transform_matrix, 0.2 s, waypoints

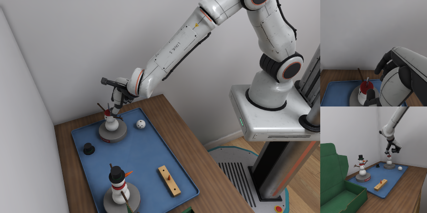R 726 25 167, 45 1 -89, 7 -100 2, 30, tips 23 31 156, 23 102 157, 9 62 106, -14 57 94, -30 56 85. Base. Camera 544 743 814, -2 -74 -67, -100 2 1
matrix: 0.889 0.067 0.453 0.726 0.069 -0.998 0.012 0.025 0.453 0.021 -0.891 0.167; gripper: 0.030; thumb: 0.023 0.031 0.156; index: 0.023 0.102 0.157; middle: 0.009 0.062 0.106; ring: -0.014 0.057 0.094; little: -0.030 0.056 0.085
base: 0.000 0.000 0.000

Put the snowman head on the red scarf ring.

matrix: 0.891 0.066 0.449 0.718 0.068 -0.998 0.012 0.022 0.449 0.020 -0.893 0.185; thumb: 0.023 0.030 0.157; index: 0.023 0.102 0.158; middle: 0.008 0.062 0.105
